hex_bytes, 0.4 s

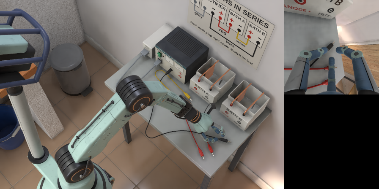R 285 1503 661, 69 68 -24, 4 -38 -93, 27, tips 0 -21 147, 19 11 147, -19 11 147. Base. Camera 2391, -4 86 51, 100 4 0

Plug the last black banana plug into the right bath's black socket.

8077FE83B800800800CF7800800800800800800800800800800800800
